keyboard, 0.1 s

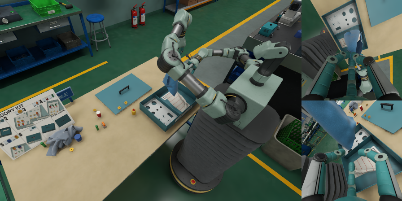R 313 803 962, -66 46 -59, 11 84 53, 38, tips 0 -27 146, 23 13 147, -23 13 146. L 189 580 855, 0 100 0, -79 0 61, 0, tips 0 4 148, 8 -6 148, -9 -6 148. Base. Camera 1062, 4 77 64, 100 -5 0

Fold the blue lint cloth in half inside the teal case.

R> s1 e1 L> q3 z4
